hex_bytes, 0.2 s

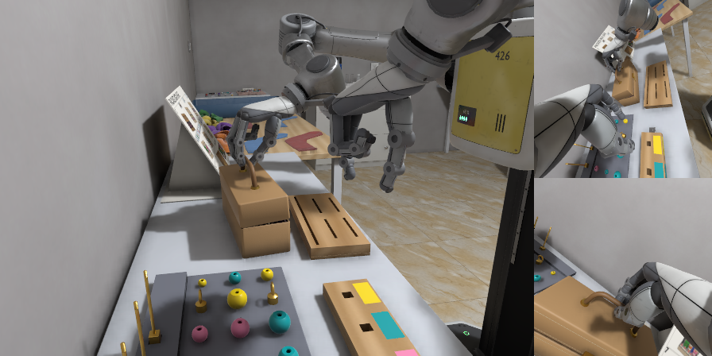R -48 201 743, -34 94 -9, -91 -35 -24, 5, tips 17 39 134, 25 60 135, 7 60 135, -11 46 62. L 126 150 466, 0 100 0, 62 0 -78, 27, tips 14 -21 135, 16 -80 136, 7 -47 80, -11 -43 71. Base. Camera 354, -1 31 95, 100 3 0

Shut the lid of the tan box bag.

8007DA8037DF809801FFF800800800800800800800800800800800800800800800800800800BEA800800800800800800800800800800800800800800800
